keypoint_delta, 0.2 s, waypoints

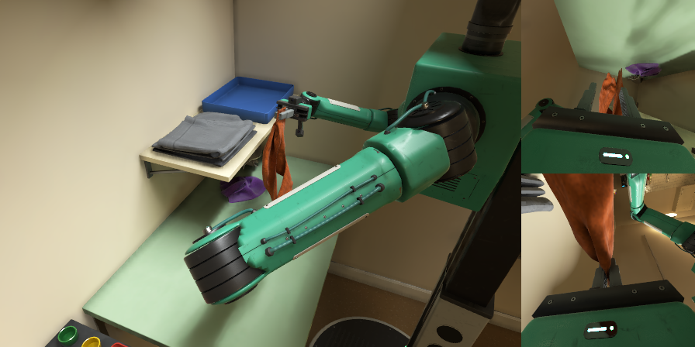R 67 445 974, -52 -17 -84, 85 -1 -53, 6. L 70 730 812, 23 54 81, -97 3 26, 44. Base. Camera 953, 1 56 83, 100 -2 0

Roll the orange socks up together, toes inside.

R500500500504500497496500502 L499500499502495504498511493 B500500500
